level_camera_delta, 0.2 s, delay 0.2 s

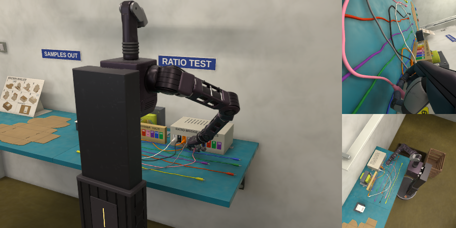R 130 698 1557, 17 86 48, -90 -6 42, 2, tips 14 28 91, 16 47 92, 6 38 53, -8 36 47, -18 35 43. Base. Camera 724, 0 30 95, 100 0 0

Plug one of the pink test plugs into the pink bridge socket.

R506523488502500492498t501506498i501494497m500500500r500499500l501499501 B500500500
